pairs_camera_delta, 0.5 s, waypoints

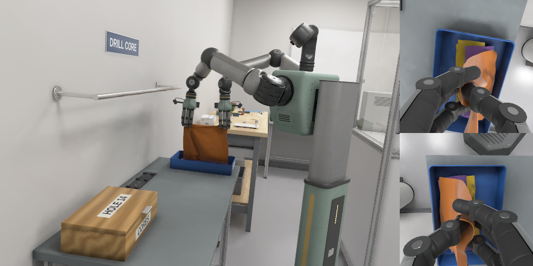R 138 -37 1941, 0 100 10, -11 10 -99, 0, tips 0 -5 144, 23 -6 144, 0 10 150, -23 -5 144. L -72 -49 1959, -14 98 11, 10 -10 99, 0, tips 0 3 144, 23 7 143, 0 -12 150, -23 2 144. Base. Camera 534, 7 -98 -17

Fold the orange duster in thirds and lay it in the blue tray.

R: position x=+0 y=+2 z=-2 rotation rx=+0.1 ry=-0.4 rz=-0.3 thumb thumb_x=+0 thumb_y=+11 thumb_z=-6 index index_x=+0 index_y=+0 index_z=+0 middle middle_x=+0 middle_y=-15 middle_z=-6 ring ring_x=+0 ring_y=-1 ring_z=+0 | L: position x=+0 y=+1 z=-3 thumb thumb_x=+0 thumb_y=-11 thumb_z=-6 index index_x=+0 index_y=+0 index_z=+0 middle middle_x=+0 middle_y=+16 middle_z=-7 ring ring_x=+0 ring_y=+1 ring_z=-1 | base forward=+0 left=+0 turn_left=+0.0
